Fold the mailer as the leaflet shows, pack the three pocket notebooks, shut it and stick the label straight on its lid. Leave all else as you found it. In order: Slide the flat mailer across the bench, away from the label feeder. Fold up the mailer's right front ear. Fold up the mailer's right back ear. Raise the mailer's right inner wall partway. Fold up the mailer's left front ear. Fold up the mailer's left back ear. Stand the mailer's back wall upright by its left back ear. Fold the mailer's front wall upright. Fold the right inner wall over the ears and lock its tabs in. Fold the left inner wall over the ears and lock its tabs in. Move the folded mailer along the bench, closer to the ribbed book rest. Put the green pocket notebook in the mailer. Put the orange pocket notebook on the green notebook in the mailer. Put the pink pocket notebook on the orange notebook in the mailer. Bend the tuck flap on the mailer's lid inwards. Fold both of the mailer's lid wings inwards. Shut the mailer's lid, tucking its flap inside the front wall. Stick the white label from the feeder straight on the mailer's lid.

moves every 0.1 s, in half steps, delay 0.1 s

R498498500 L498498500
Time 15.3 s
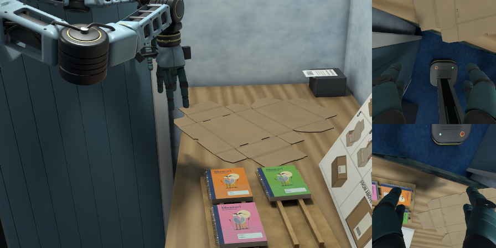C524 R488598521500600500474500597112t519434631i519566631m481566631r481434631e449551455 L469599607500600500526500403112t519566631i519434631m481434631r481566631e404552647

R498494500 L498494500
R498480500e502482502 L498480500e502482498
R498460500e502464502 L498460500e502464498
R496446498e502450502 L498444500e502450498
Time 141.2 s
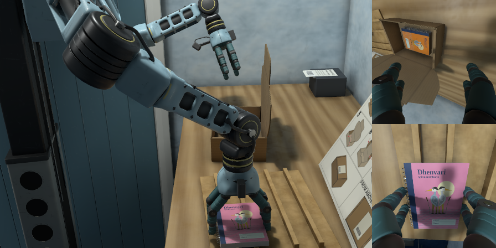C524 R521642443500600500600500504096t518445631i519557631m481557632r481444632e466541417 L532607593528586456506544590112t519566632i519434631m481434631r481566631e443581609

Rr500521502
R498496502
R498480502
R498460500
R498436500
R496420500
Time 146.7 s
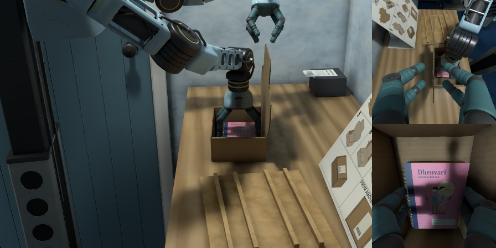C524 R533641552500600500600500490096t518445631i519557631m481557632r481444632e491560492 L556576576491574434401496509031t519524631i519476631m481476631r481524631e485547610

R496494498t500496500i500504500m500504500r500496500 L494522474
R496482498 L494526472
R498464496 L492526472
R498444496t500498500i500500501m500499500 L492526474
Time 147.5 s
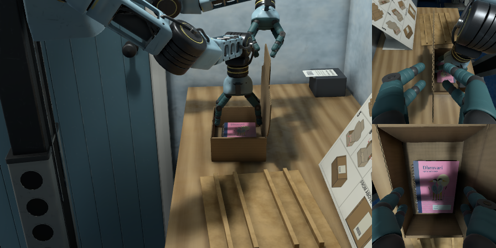C524 R533628551501600500600499490106t518439631i519561631m481560631r481439632e494559485 L555585568491574434401496510031t519524631i519476631m481476631r481524631e483551606

R467452420r500499500e502498410
R467470426e499496420
R474480444
R484490467
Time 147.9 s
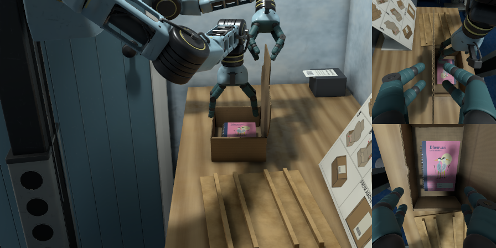C524 R528618539501600501600499490107t518439631i519562631m481561631r481438632e495558469 L554586566490574434401496510031t519524631i519476631m481476631r481524631e483552606

hold
hold
hold
hold
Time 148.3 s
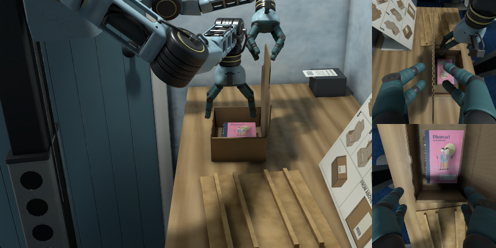C524 R526617534500600500600500490107t518439631i519562631m481561631r481438632e494558465 L555586566491574434401496510031t519524631i519476631m481476631r481524631e483552606

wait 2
R498498500 L496498498
L494498498
hold
L496498498
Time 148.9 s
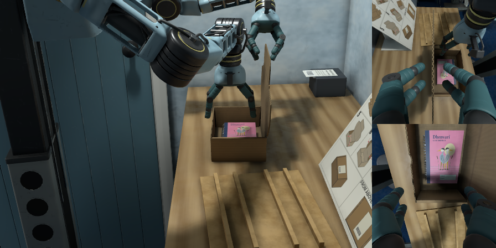C524 R526617535500600500600500490107t518439631i519562631m481561631r481438632e494558465 L554586566491574434401496510031t519524631i519476631m481476631r481524631e483552606

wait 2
R498500500
R497496486500498500500t500513501i500489500m500489500r500511500 Lt500495500i500505500m500505500r500495500
R495492462502492500500
R493486430506484500500t500512500i500489500m500489500r500510500 Lt500495500i500505500r500495500
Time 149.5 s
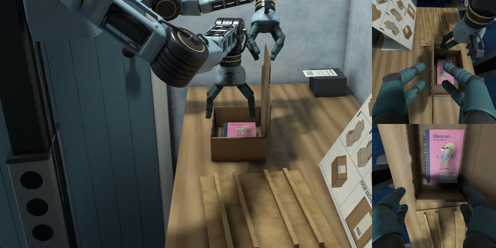C524 R526617533500600500600500491095t518445632i519557632m481556632r481443632e494558464 L554586566491574434401496510027t519522631i519478631m481478631r481522631e483552606

R491480400508478497500t500510499i500490499m500490499r500509499 Lt500495500i500505500m500505500r500495500
R492476380508472497500t500510499i500489499m500490499r500510499 Lt500495500i500505500m500505500r500495500
R489474372508470497500t500511500i500489500m500489500r500510500 Lt500495500i500505500r500495500
R494476388508466497500t500512500i500488500m500488500r500511500 Lt500495500i500505500m500505500r500495500
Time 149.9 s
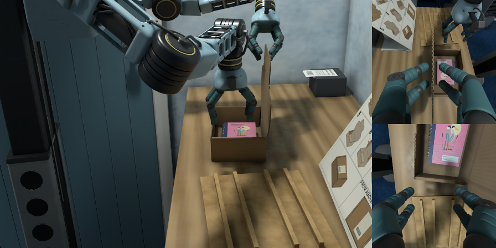C524 R525613516501600505600498506069t518459631i519544631m481544631r481455631e490555448 L554586566490574434401496510015t519515631i519484631m481484631r481516631e483552606

R498480418506462496500t500512500i500488500m500488500r500512500 Lt500495500i500505500m500505500r500495500
R505484450504458494500t500511500i500488500m500488500r500511500 L494500502500500496500t500495500i500505500r500495500
R508486473503456492500t500505500i500489500m500489500r500512500 L488500505499500486500t500495500i500505500m500505500r500495500
R509488487503456492500t500504500i500495500m500495500r500505500 L478502505498500476500t500495500i500505500m500505500r500495500
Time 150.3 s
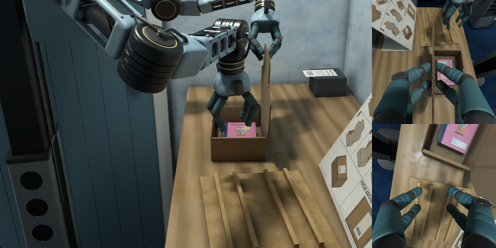C524 R525610502503599510595494529041t518473631i519531631m481530631r481468631e483549432 L554586565492574434401498510003t519509631i519490631m481489631r481511631e483552606

R507490491503456492500i500496500m500496500r500506500 L470500506496500466500t500495500i500505500m500505500r500495500
R508490493501456490500t500504499i500496499m500496499r500505499 L464502504495500460500t500500499i500500499m500505500r500499500
R507490491501456490500t500508498i500489497m500488497r500512497 L460502505495500456500t500492496i500514493m500511495r500487494
R508490493503456490500t500499500i500499500m500499500r500501500 L462504505495500456500t500484491i500527484m500523486r500475485
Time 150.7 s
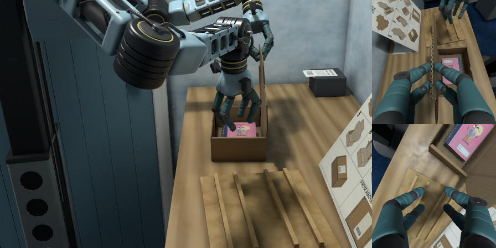C524 R527608500506599513583488554031t518477631i519525631m481524631r481475631e481546430 L550586566508573432402519509001t519507631i519490632m481493632r481509632e473563610

R509490491503456490500t500497501 L466506504495500456500t500478487i500535476m500530478r500466476
R509490491503456490500r500496501 L468508504495500454500t500480488
R509490491503456490500e499482490 L468508504495502454500i500535476
R509490491503456490500 L470510504495502454500i500534477
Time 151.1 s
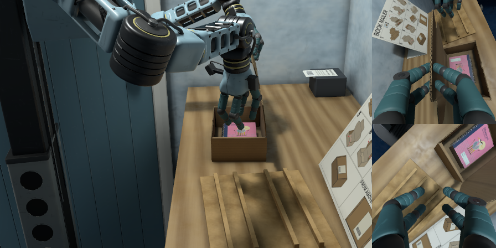C524 R529606498507598517564482575032t518476631i519524631m481524631r481476631e480544427 L544587567528566431411545508000t519504630i519491631m481495630r481507631e458573614

R509490491503456490500 L474512504495502454500t500482489
R509490491503458490500 L478512503497500454500
R509490491501458490500 L482514503497500454500
R510490493501456490500 L486514503497500454500
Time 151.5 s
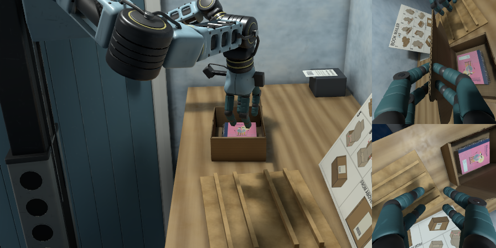C524 R531605497509597521540477589032t518476631i519524631m481524631r481475631e480541425 L540589567544554429427568507000t519503629i519491631m481495630r481508631e444579615

R510490493503456490500 L488516503495500454500
R512490493503456492500 L490518503497500454500
R512490497505456492500 L490520503497500454500
R514492501505456492500 L492520501497500454500
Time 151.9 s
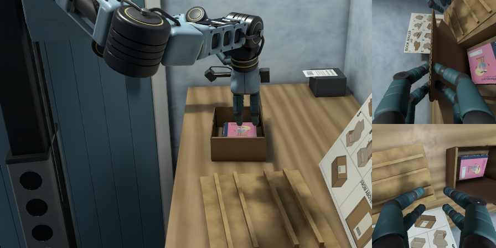C524 R533603495508596525513474596032t518476631i519524631m481524631r481475631e479540424 L538591567557538428449586505000t519503629i519491631m481495630r481507631e432582613

R516492505505456490500 L494522502497500454500
R519490507505456490500 L494522502497500454500
R517490507507458489500 L496522500497500454500
R517490507505462492500 L496522500497500454500
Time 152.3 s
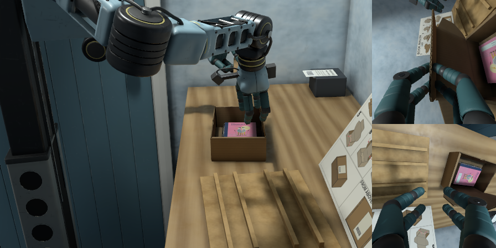C524 R536602496506595531484471594032t518476631i519524631m481524631r481475631e480539425 L537594568565518426475597502000t519503629i519491631m481494630r481507631e425583608

R513492507506470494500 L498522500497500454500
R508496505504480496500 L500522500497500454500t500483490i500535476
L502522500495500454500
L502522500495498454500
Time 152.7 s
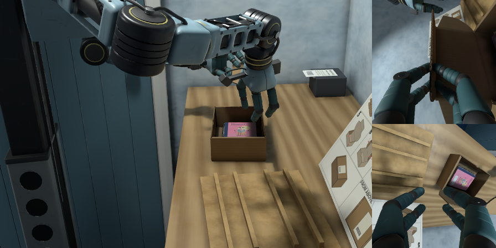C524 R538600497503594534467469589032t518476631i519524631m481524631r481475631e481540426 L537597568567498426503600500000t519503630i519491631m481494630r481507631e425584601

L502522500495498454500
L504522500497498456500
L506522500497500456500
L508520499497500456500
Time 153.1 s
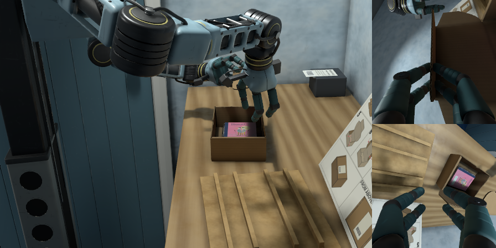C524 R539601497503594535466469589032t518476631i519524631m481524631r481475631e481540426 L537600567564477427531595497000t519504630i519491631m481494630r481506631e431585594

L508520499495500456500
L508512499
L504500500500500502500
L500490500504500530500t500483491m500531478
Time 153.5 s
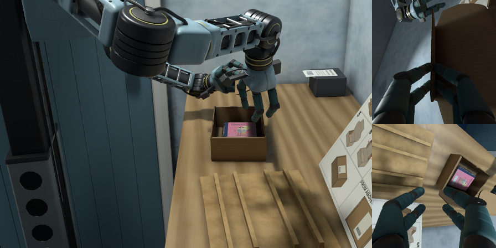C524 R539601497503594534466469589032t518476631i519524631m481524631r481475631e481540426 L539602567557461427551586495000t519504630i519491631m481493631r481506630e444582594

L496484502505500542500
L496480500503498546500
L500480500503498546500
L502480500503498546500
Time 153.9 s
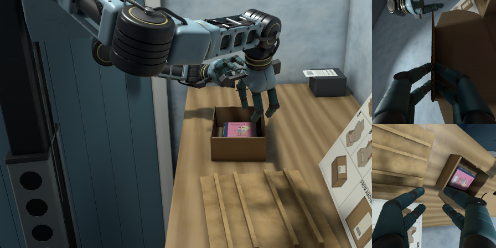C524 R538601497503594535466469589032t518476631i519524631m481524631r481475631e481540426 L539599567565482426525597498000t519504630i519492631m481493630r481506631e432584594

L504480500503500546500i500535475
L504480500503500546500
L504480500503500546500
L506480500503498544500
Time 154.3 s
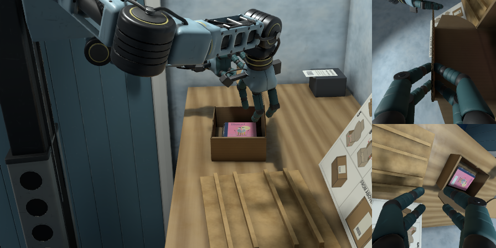C524 R539601497503594535466468589032t518476631i519524631m481524631r481475631e481540426 L540596567567500426500600500000t519504630i519492631m481493630r481506631e428585599

L508482499503498544500
R498498500 L510482499503498544500
L510482499503500546500
L512482499505500546500
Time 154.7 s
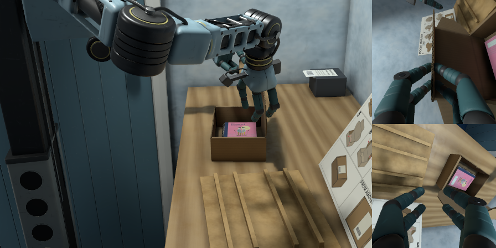C524 R539600497503594534466469589032t518476631i519524631m481524631r481475631e481540426 L542593567565521427473596503000t519505630i519492631m481493630r481506631e429583608

L512482499505500544500
L512484499503500540500
L508486499502498532500
L504490502501498522500
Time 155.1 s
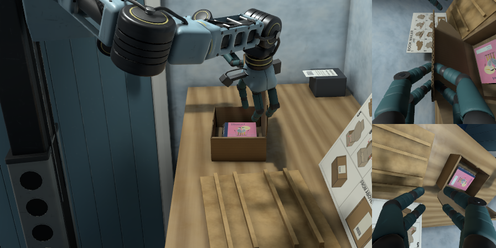C524 R539600497503594534466469589032t518476631i519524631m481524631r481475631e481540426 L544591567556539427448585505000t519505630i519492631m481493630r481506631e436581614

hold
hold
hold
hold
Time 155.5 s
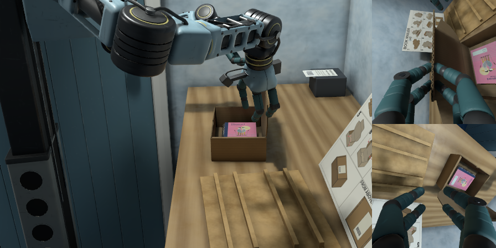C524 R539600497503594535466469589032t518476631i519524631m481524631r481475631e481540426 L545590567554543427442581505000t519505630i519492631m481493630r481506631e440580615

hold
L500500502
R496500502
hold
hold
R498498502
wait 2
